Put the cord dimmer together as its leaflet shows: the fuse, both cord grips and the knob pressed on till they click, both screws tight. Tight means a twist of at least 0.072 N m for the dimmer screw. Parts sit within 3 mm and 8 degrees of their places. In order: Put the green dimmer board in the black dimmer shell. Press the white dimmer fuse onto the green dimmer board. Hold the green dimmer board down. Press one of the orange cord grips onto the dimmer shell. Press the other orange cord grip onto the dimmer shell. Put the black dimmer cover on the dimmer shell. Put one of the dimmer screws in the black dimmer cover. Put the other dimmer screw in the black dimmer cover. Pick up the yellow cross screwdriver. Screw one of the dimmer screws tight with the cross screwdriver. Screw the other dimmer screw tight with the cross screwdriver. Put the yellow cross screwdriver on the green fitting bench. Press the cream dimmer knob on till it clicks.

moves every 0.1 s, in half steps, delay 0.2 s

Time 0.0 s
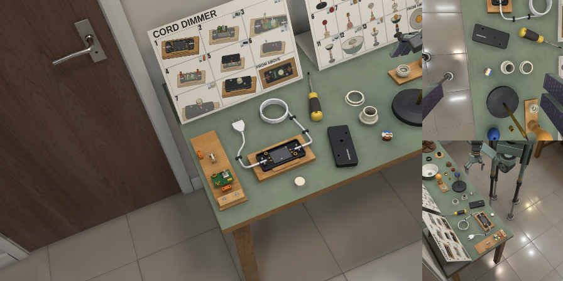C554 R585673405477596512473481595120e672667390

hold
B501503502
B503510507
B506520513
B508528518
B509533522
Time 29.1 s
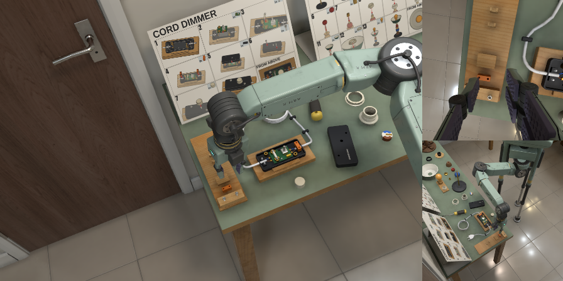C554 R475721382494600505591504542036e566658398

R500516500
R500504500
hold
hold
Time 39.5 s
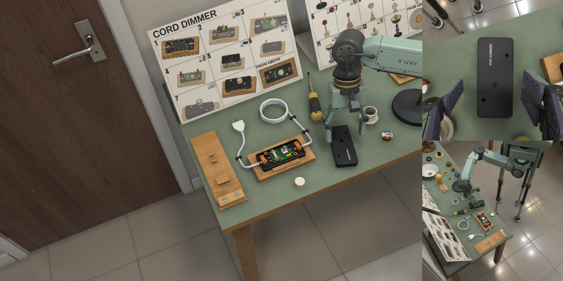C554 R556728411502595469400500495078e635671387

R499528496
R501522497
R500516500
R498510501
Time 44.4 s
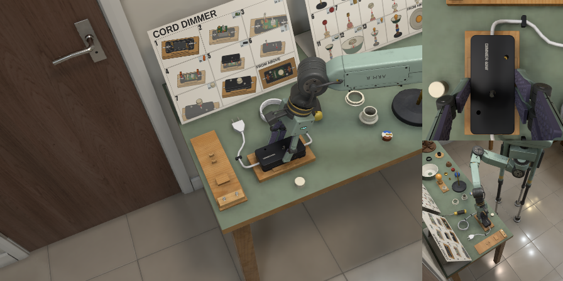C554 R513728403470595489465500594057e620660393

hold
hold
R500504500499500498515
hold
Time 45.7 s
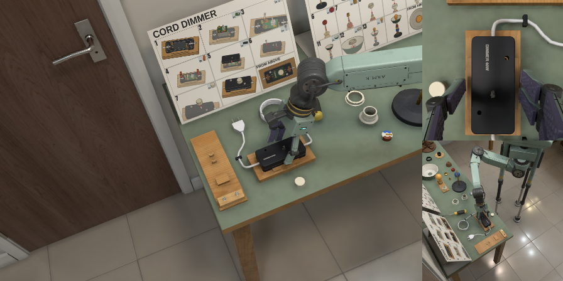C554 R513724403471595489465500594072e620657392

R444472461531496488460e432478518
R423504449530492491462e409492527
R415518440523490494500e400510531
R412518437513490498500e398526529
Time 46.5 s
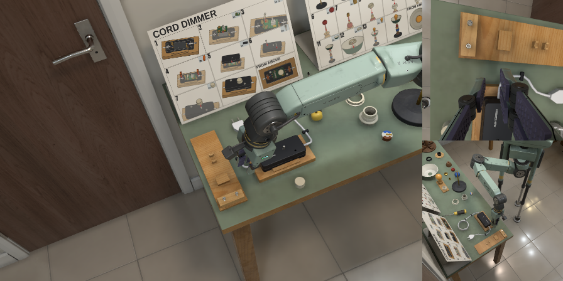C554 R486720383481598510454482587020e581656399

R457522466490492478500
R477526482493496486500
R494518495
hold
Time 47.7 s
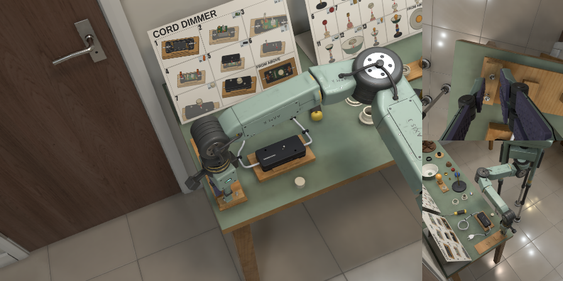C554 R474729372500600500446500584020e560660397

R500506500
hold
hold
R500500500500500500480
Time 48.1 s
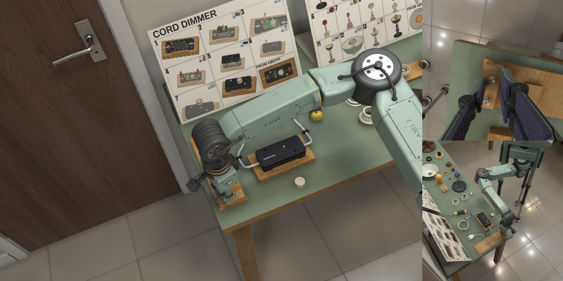C554 R474731372500600500446500584020e560661397

hold
hold
hold
hold
hold
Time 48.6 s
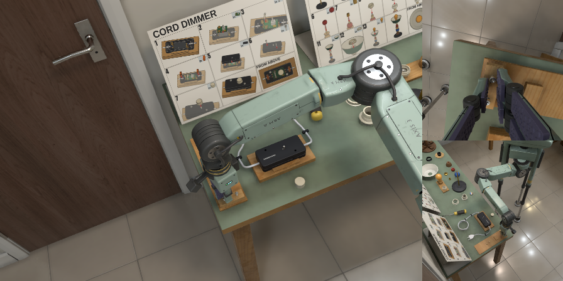C554 R474731372500600500446500584008e560661397

hold
hold
hold
hold
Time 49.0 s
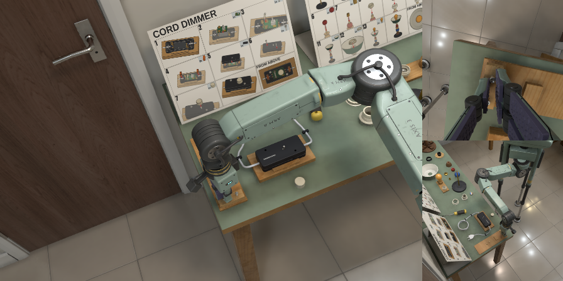C554 R474731372500600500446500584008e560661397

R500474500
R504448502
R521436512501498502500
R542442525500496500500
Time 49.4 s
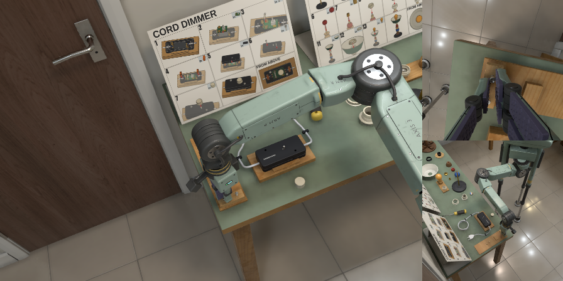C554 R474727372500600500446500584007e561658396

R563460539499492498500
R581478551499490498500
R592486555500488500500
R593486553499488498500
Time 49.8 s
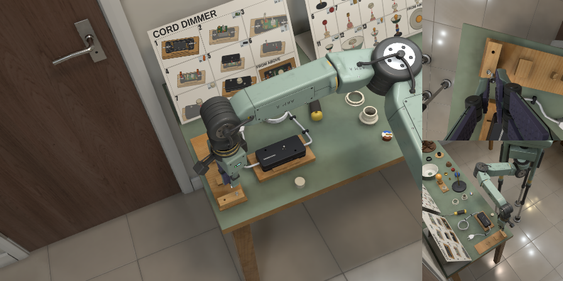C554 R484717378500600500442499582007e576654398

R591488554501490497500
R592488555501490497500
R592486555499488498500
R588490553499488498500
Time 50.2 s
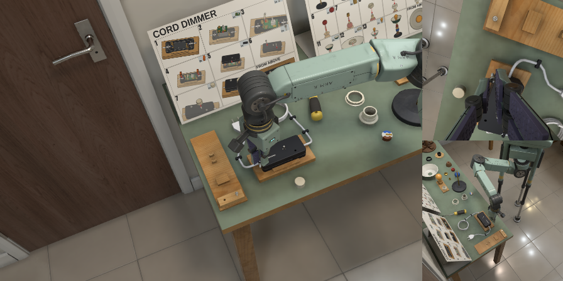C554 R507713392500600501435499576007e597655398

R569508542502492499500
R552526532502494499500
R529536517
R509534506
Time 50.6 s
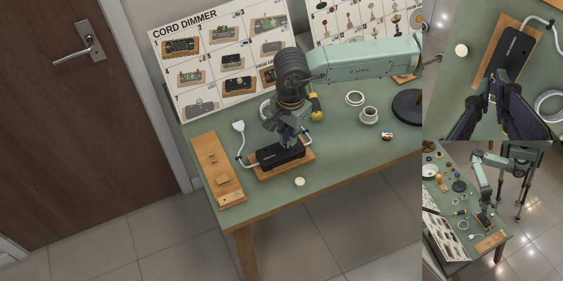C554 R522715402500600501430499571007e613658395

R500522500
hold
hold
hold
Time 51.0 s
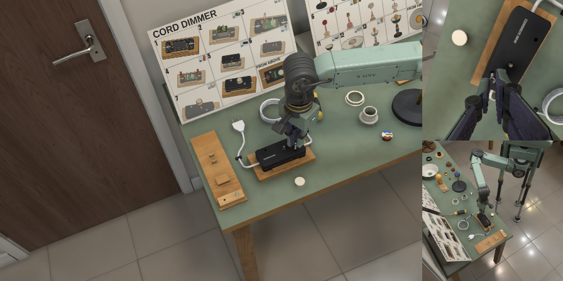C554 R523720403500600501430500571007e614660395

R500500500499500498500
R500502500
R500506500
R500508500
R500510500
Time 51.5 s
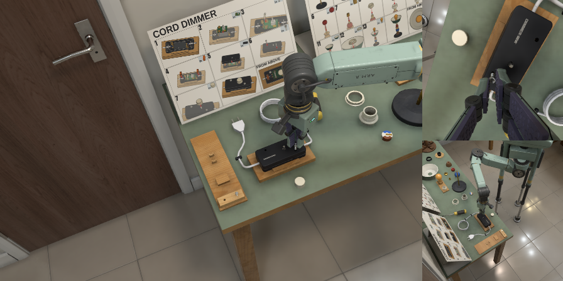C554 R523720403501600500430500571007e613660395

R500510500
R500510500
R500510500
R500510500
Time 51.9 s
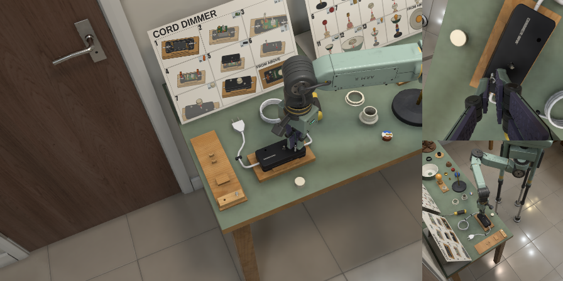C554 R523722403501600500430500571007e613661396

R500510500
R500510500498500501500
hold
R500504500
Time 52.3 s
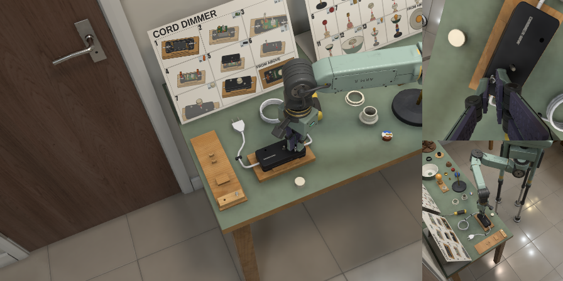C554 R523724403501600500430500571007e613662396

hold
R500502500
hold
hold
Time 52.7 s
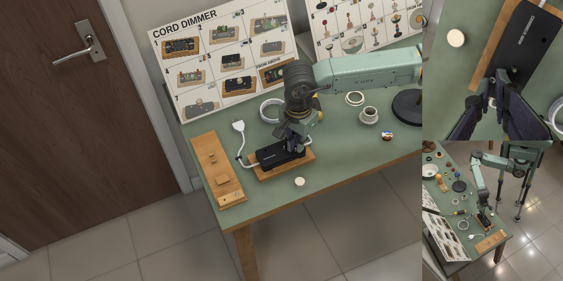C554 R524725403501600500430501571007e613663396

R499500498500528500500
R501500497500558500500
R502502496500584500500
R501502494500602500500
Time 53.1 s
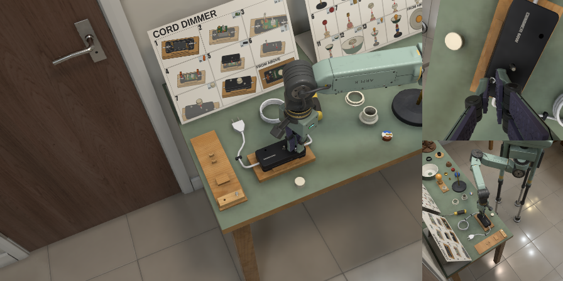C554 R524725402500600500452501588007e614661396

R500502493500610500500
R498502494499608498500
R498502494499608498500
R495502493500612500500e497480495
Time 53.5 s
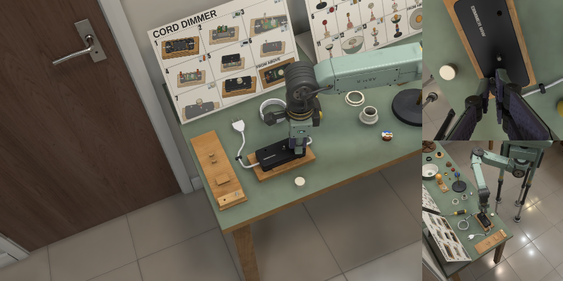C554 R524725401500600499531501595007e614656394

R495502493500608500500e499508503
R494502495500610500500e498502501
R493502497499608498500e495504503
R493502497499612498500e493506505
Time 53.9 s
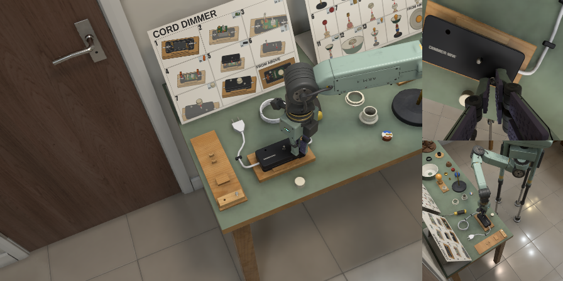C554 R523725400499600499591501542007e613654393

R493502500500610500500
R493502500500606500500e494498502
R494502502500590500500e499514506
R496502501500570500500
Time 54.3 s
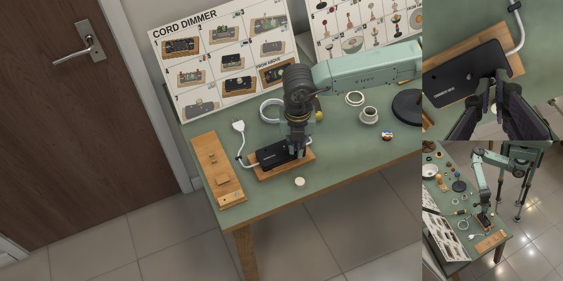C554 R522725400499600500593500464007e612653394

R497500499500540500500
hold
hold
R499500498500500500510
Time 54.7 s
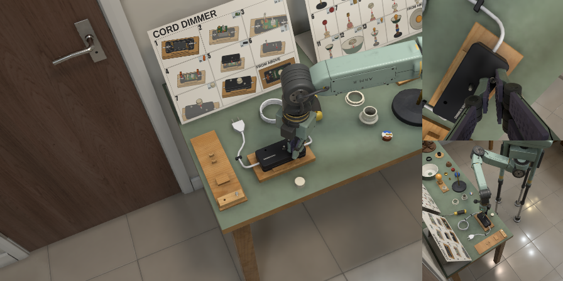C554 R521725400499600500581501442007e611653394

R499500498500500500508
hold
hold
R501496502501498502500
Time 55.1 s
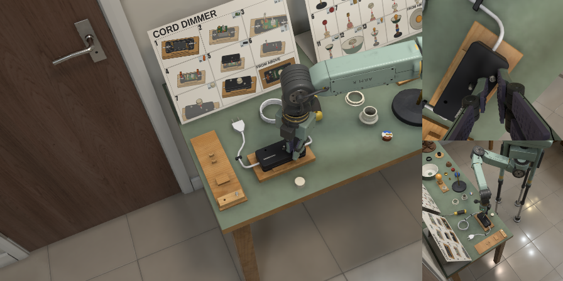C554 R521725400499600500581501441016e611653394

R498474501509498506500e514492493
R493454497517492510504e520494491
R470456482522468511500e503498498
R444474466525444512500
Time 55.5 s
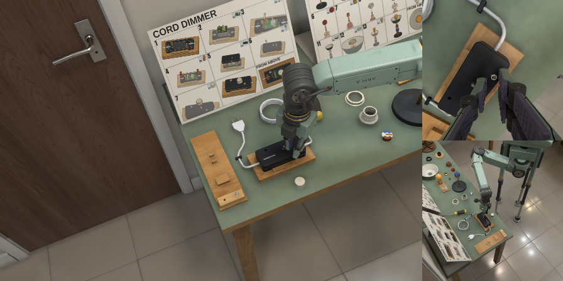C554 R520719399494599508584510447018e614652393

R428494455526428509500
R422504452526422506500
R421510450518418497500
R423512449504420485500
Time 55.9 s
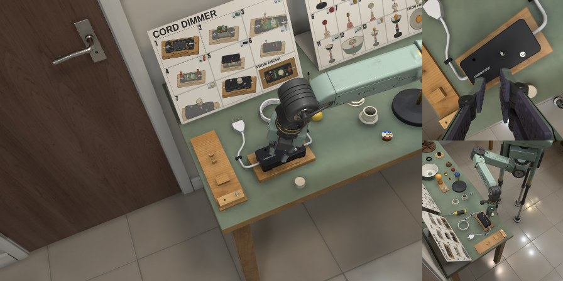C554 R506717391481596519598520493020e607653395

R423514446497418478500
R426514447493420476500
R434516454492428474500
R445518460490440475500
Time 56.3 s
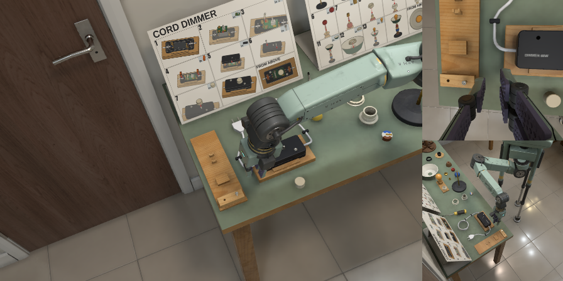C554 R490720379487599509586507551020e585655399

R465524474490460482500
R486528490493484490500
R499518498497496495500
hold
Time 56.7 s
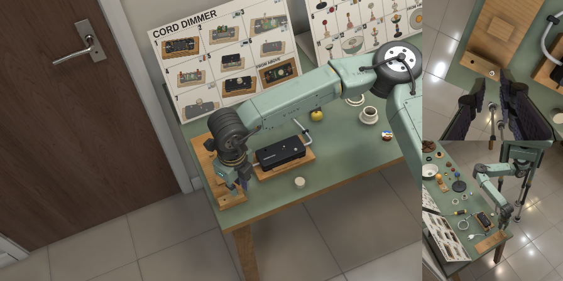C554 R482725373500600500567500574020e569660399

R500500500
hold
R500502500
R500512500
R498522501
R498522501501498502500
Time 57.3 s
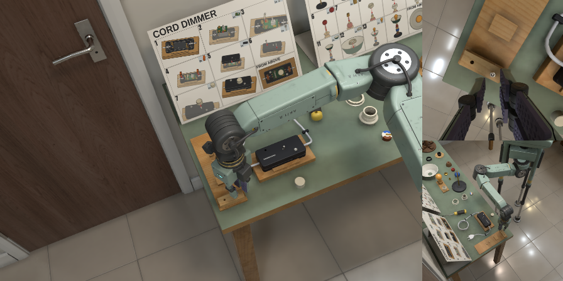C554 R482726373500600500567500575020e569661399

R500516500
R500510500
R500506500
hold
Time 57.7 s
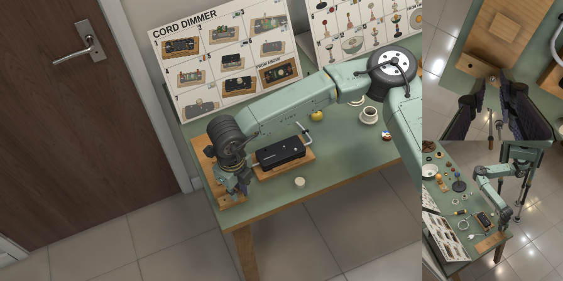C554 R482730373500600500566500575020e569662399

hold
R500500500500500500480
hold
hold
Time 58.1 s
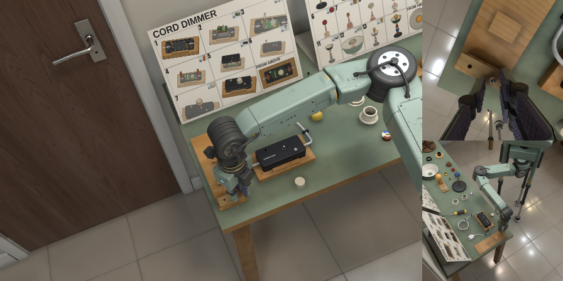C554 R482731373500600500566500575019e569662399

hold
hold
hold
hold
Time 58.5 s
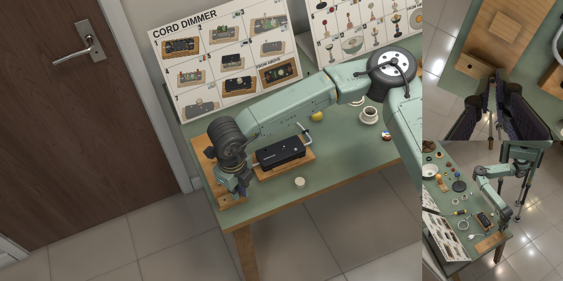C554 R482731373500600500566500575008e569662399

hold
hold
hold
R501472502
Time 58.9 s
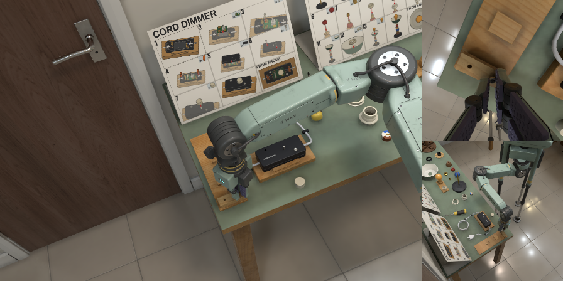C554 R482731373500600500566500575007e569662399

R505446507500492500500
R518442526500466500500
R532456546500440500500e543504506
R540468557498422501500
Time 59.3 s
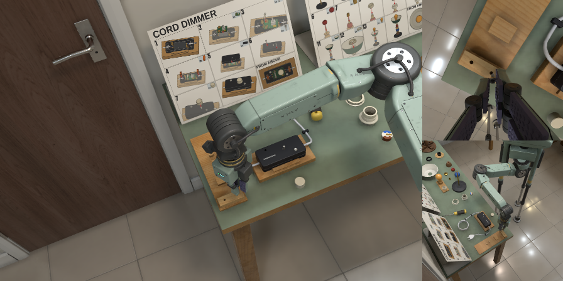C554 R484722375499600501558500582007e571659399

R542476561500416500500
R543480562502414499500
R543480562502416499500
R545480564500414500500
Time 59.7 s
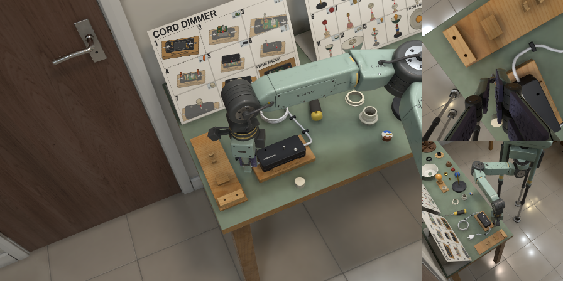C554 R494716390499600500493500600007e582662401

R542482561500416500500
R537500553502426499500
R529516541502442499500
R516530523502468499500
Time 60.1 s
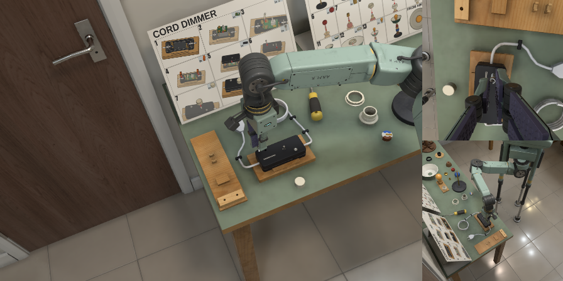C554 R501713401499600500444500583007e591666401

R507534510500488500500
R500524500
hold
hold
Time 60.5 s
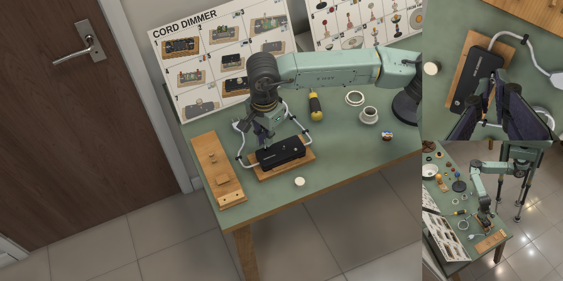C554 R503719405499600499433500574007e594670402

hold
R500500500499500498500
R498502501498500497500
R498504501499500496500
R500508500
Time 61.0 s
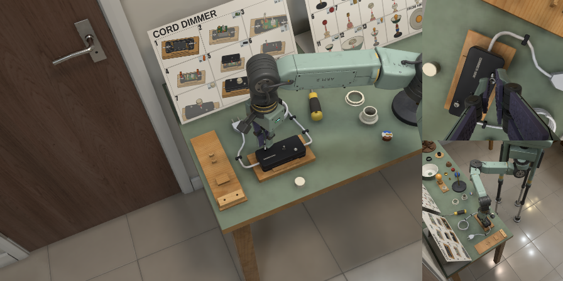C554 R503720404500600499433501574007e593670402

R500510500
R500510500
R500510500
R500510500
